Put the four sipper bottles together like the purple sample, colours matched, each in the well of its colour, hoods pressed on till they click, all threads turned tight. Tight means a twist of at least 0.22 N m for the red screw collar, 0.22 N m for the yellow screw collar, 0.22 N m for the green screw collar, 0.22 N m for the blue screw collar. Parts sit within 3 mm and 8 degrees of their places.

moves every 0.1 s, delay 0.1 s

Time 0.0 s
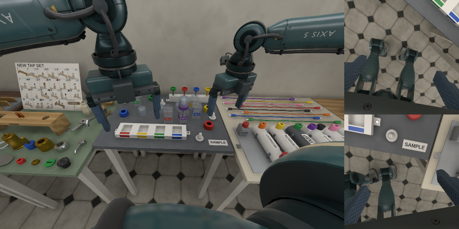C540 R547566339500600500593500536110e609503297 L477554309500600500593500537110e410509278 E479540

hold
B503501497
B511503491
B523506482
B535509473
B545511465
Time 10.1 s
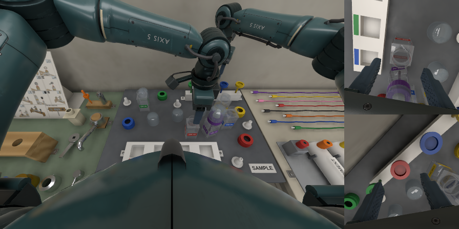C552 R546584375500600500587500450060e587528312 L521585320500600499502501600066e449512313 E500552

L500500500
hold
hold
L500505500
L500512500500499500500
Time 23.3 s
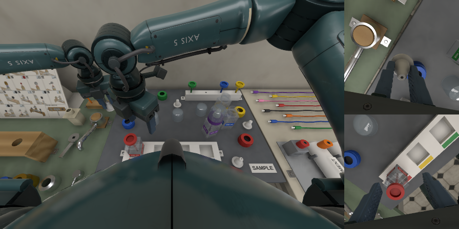C552 R481577306500600500580500440067e553513314 L436596336500600501595500531023e384524287 E500552

R544491525500530500500 L517481450499507500500
R546492526500529499500 L524482452499507500500
R546494527500528499500 L531483456499507500500
R546496527500527500500e540497488 L537484460499508500500
R546497527500527500500e539497486 L542486464499509500500
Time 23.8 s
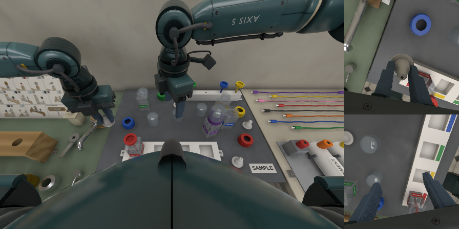C552 R505573320500600500537500407067e577510311 L449586310500600500598500518023e380520280 E500552

R546498527500527500500 L545488468499509500500
R546499527500527499500 L539493475499509500500
R547500527500527499500 L530498484500509499500
R546502527500528500500 L517500492500507499500e515493511
R545504527500529500500 L507500497
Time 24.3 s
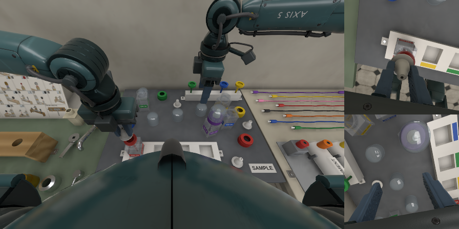C552 R530573335500600500487500401067e597511303 L467582297500600500600500502023e393512293 E500552

R544507526500530499500
R541509524500530499500e515504490
R536512522500531500500e512503492
R531513519501531500500
R525517515500530499500
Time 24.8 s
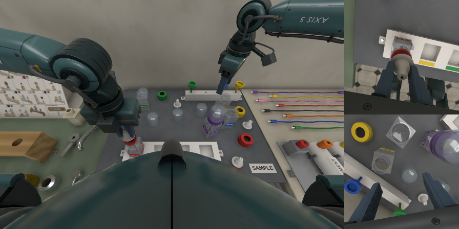C552 R552577348499600500435499424067e607514297 L468582297500600500600500500023e395511294 E500552

R518519511500529499500
R511517507500525500500
R505513503500518500500
R502508501500510500500
R500503500
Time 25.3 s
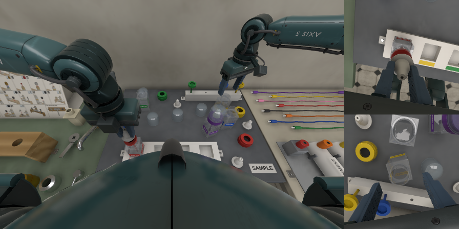C552 R559586352500600500409500459067e609518297 L468582297500600500600500500023e395511294 E500552

hold
hold
R501507502500498500500 L500506500
R502516504500496500500 L499511500
R502529503 L500511500
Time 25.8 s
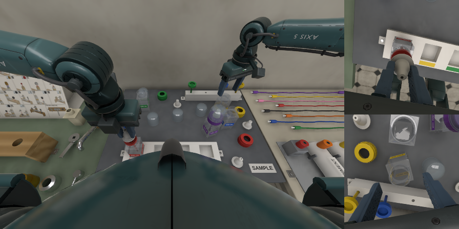C551 R560588352500600500409500458067e609519297 L468583297500600500600500500023e395511294 E500552

R501537501 L500509500
R500534500 L500507500
R500524500e497507504 L500505500
R500513500 L500503500
hold
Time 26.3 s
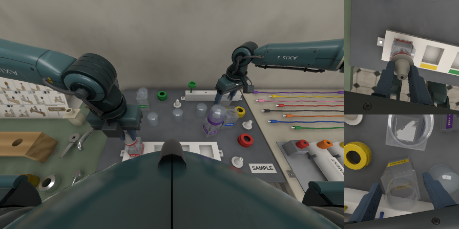C552 R560603353500600500410500457067e608525300 L468587297500600500600500500023e395514295 E500552

hold
hold
L500500500500500500500
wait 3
R500500500500500500471 L500500500500500500514
hold
hold
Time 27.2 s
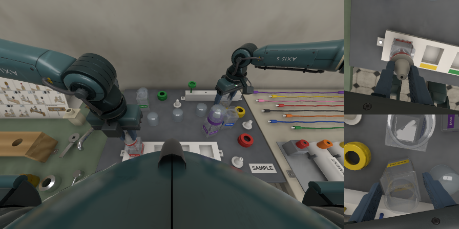C552 R560604353500600500410500457067e608525300 L468587297500600500600500500028e395514295 E500552

hold
hold
hold
hold
hold
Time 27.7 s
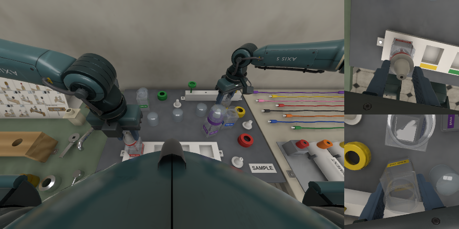C552 R560604353500600500410500457047e608525300 L468587297500600500600500500037e395514295 E500552

R500496500500499500500 L500496500
R499486500500497500500 L500487500
R496474498500494500500 L498478500
R488464495500489500500 L494470502500499500500
R476461491500484500500 L486471506499498500530
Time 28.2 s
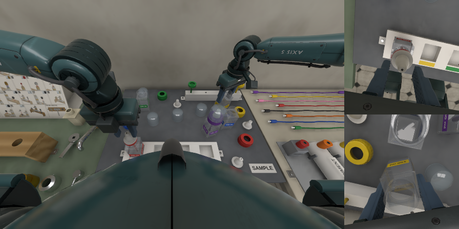C552 R559596352500600500413500451047e608523299 L467580297500600500600500500037e394512294 E500552

R464467486500482500500 L473480514499498500500
R456476481500482500500 L461491522500498500500e473511471
R452486477500483500500 L455498528500498501500e472514470
R452493473500485500500 L456502532500498501500e477516475
R452499471500486500500e474491513 L459505538500498501500e486515485
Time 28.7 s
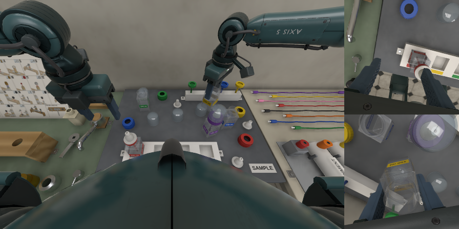C552 R538583343500600500433500426047e602516302 L450573308500600500600500504067e382514280 E500552

R453503470500486500500e472493513 L466508543500497501500e494509496
R455506468500486500500e471496513 L479511548
R457508466499486501500e470499513 L494514551501498500500
R459509464499487501500 L511515550501498500500
R460511462500486500500 L526514547501497500500
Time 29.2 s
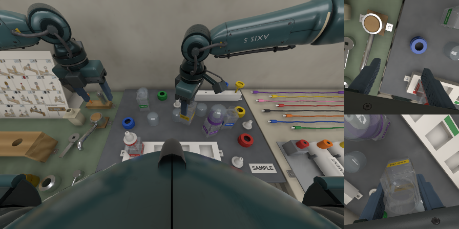C552 R513585325500600500454500411047e586513309 L438578332501600499600499509067e381519281 E500552

R462513460500485500500 L537513543
R464513459500484501500 L543512538501498500500
R467514459500481501500 L547511534501498500500
R472513463499480500500 L546510528501498500500
R482509475499482500500 L537508520501498500500
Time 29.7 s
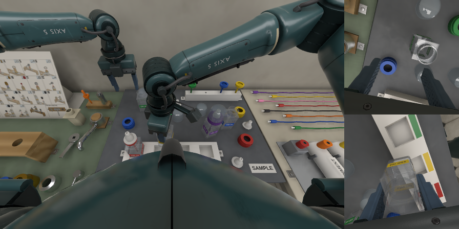C552 R494592304500600501484501401047e566514314 L458585353500600499599500513067e401520302 E500552

R492504488500487500500 L525505512501498500500
R497501496500493501500 L514502505e513497506
hold
hold
L500500500
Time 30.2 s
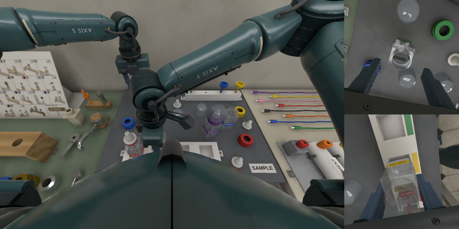C552 R490594299500600500500500400047e560516315 L466586357500600500599500515067e411520308 E500552

R500501500 L500503500500501499500
R500505501500501500500 L500511500500504500500
R499509501 L500522499500505500500
R499512501 L500534500500503500500
R500513500 L500538500
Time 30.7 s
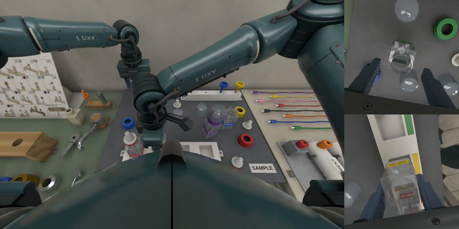C552 R490597299500600500499500400047e559517316 L466593357500600500600500510067e411522308 E500552

R500513500e494503500 L501532500
R500512500e495502500 L500520500
R500508500e496503500 L500509500
R500505500e499504501
R500502500 L500500500
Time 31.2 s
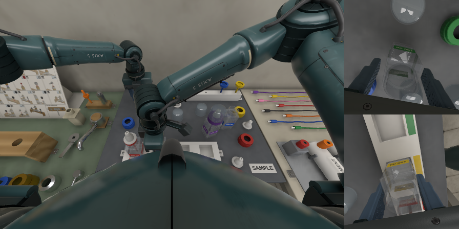C552 R490602299500600500500500400047e558520316 L466605357500600500600500510067e412529310 E500552

hold
hold
hold
R500500500500500500512 L500500500500500500471
hold
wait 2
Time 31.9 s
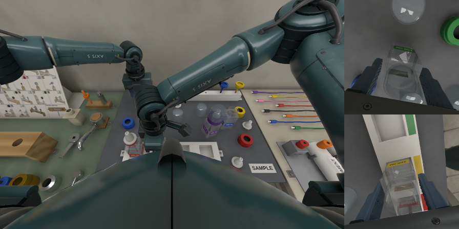C552 R490603299500600500500500400058e558520316 L466605357500600500600500510058e412529310 E500552

hold
hold
R500497500
R500488500
R500477500
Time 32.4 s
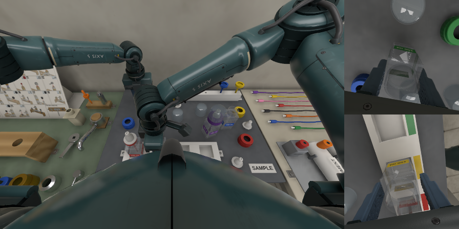C552 R490603299500600500500500400059e558520316 L466605357500600500600500510047e412529310 E500552

R500464500
R505458500500500499508
R516463502
R528472504 L500496500
R539478506 L500487500
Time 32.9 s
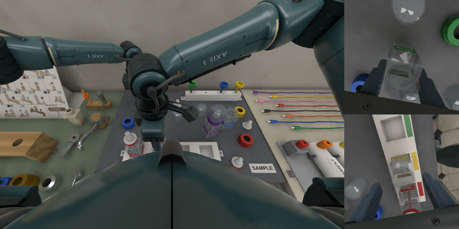C552 R493585299500600500499500400067e564511314 L466605357500600500600500510047e412529310 E500552

R546482508500499500500 L504477498500501500500
R549486510 L511468494
R549489513e553500479 L520466487500501500500
R549491516e549503476 L529470480500502500500
R548493519e547507474 L536479473
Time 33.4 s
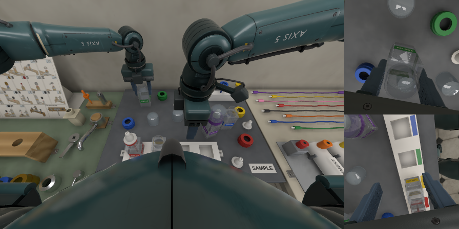C552 R516576304500600500500500400067e591509306 L471592354500600500600500508047e413523309 E500552

R548495522e542510474 L539488468499502500500e519487504
R546497524e537511474 L539495464
R545500526e531513476 L537500462500501500500
R544503528500499499500e525513479 L535503460500501500500
R542506531 L533505458500502500500
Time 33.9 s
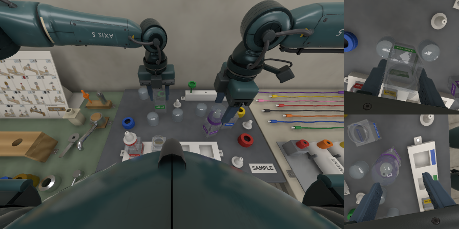C552 R542573316500600500500500400067e613514292 L491586337500600500600500506047e422516311 E500552

R538512531 L530507456
R533519529 L527509455500501499500
R526523524501499500500 L524510454499501499500
R516523515 L520511453499502500500
R507518507 L517511457500502500500e525498502
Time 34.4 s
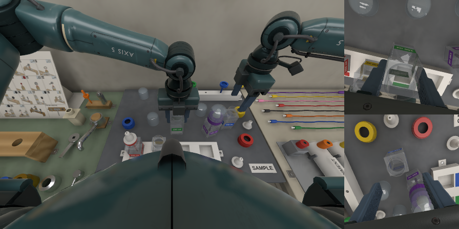C552 R561581331500600500502500400067e621522286 L506590313500600500600500503047e434515314 E500552

L512509466500502500500e520498501
R500502500 L507506478e513498500
Le504500500
L500500498
hold
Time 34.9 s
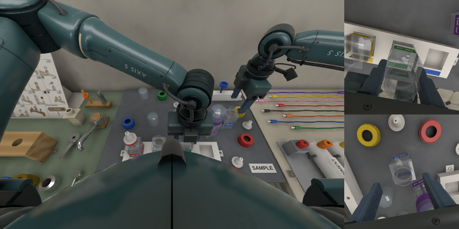C552 R563586333500600501502501400067e621524286 L512594298500600500600500501047e443515314 E500552

hold
R498508499500498500500 L500505500
R496518499500496500500 L500511499
R496531499e497507506 L500514499
R498538500 L500513499
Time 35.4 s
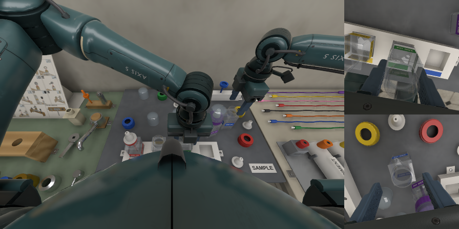C552 R562589333500600501505501400067e621525286 L512596298500600500600500501047e444516315 E500552

R500534500 L500513500
R500524500 L500513500
R500512500500500500500 L500510500
L500506500
L500503500
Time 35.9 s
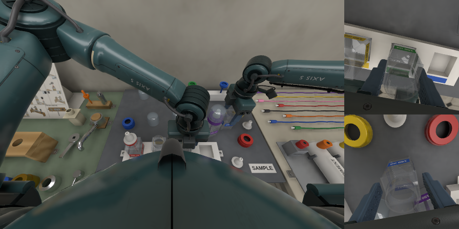C552 R562604333500600500506500400067e620530289 L512603298500600500600500501047e445520316 E500552

hold
hold
R500500500500500500471 L500501500500500500512
hold
hold
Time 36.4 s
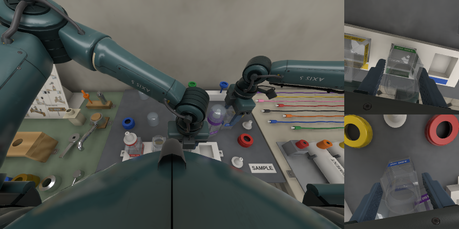C552 R562604333500600500506500400061e620530289 L512604298500600500600500501056e445520316 E500552

hold
hold
hold
R500495500500499500500 L500494500
R500487499500497500500 L500485500
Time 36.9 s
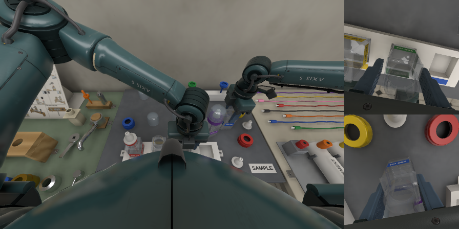C552 R562604333500600500506500400047e620530289 L512604298500600500600500501059e445520316 E500552

R502480493500490500500 L500473500
R505476484500480500500 L499460499
R507477471500472500500 L499459506501501500500
R507480459500470500500 L497468518503503500500
R503486452499469500500 L496479533504505500500
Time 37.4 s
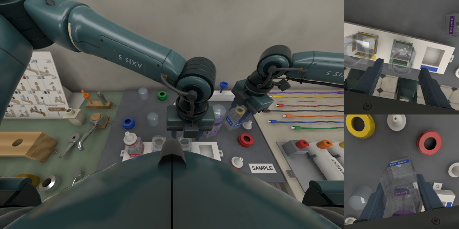C552 R564593324500600501538501407047e624528282 L511587300500600501600500499059e442513314 E500552

R495491451499469500500e511499478 L495487545505505500500
R483495457499469500500e502495494 L497493552505505500500
R471499465499469499500 L499497555504504500500e496504501
R461503475499469499500 L502499556503504500500e502505502
R454505485500469500500 L505500555504504499500
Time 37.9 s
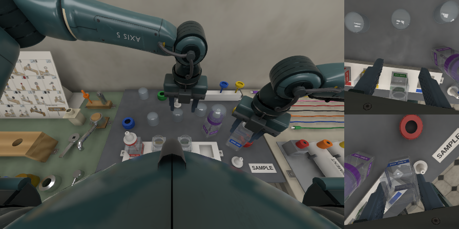C552 R556590301501600500582500443047e627526276 L510582325501600509600500491059e436512313 E500552

R453507493499469501500 L508501554504504499500
R457508499499469501500 L511502553504503500500
R468507502500474501500 L515503552504503500500
R483505501500481501500 L518504551504504499500
R494503501500488501500 L521504550504504499500
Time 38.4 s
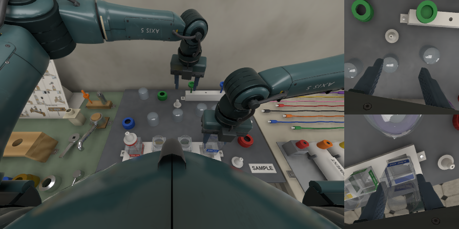C552 R535593299500600500600500493047e609524298 L515583354502599515599500484059e445518315 E500552

L524505549505505499500
L523505541505505499500
R500500500 L517503529506505498500
L511501516505504499500
L506500507
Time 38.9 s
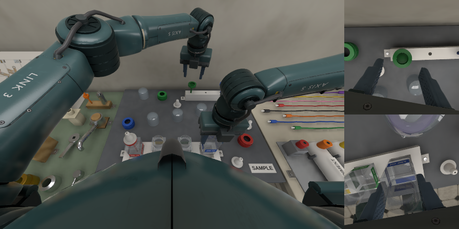C552 R534594299500600500600500500047e608524300 L525584375506597522597500475059e464527314 E500552

hold
hold
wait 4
L501500499
hold
hold
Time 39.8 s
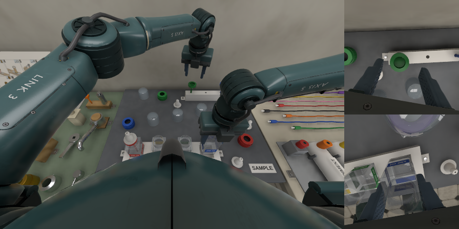C552 R534594299500600500600500500047e608524300 L526584376506597523597500475059e466527314 E500552

hold
R501505498 L499506501
R501510497 L498513501
R501512498 L498522501
R500512499e498503502 L499527501
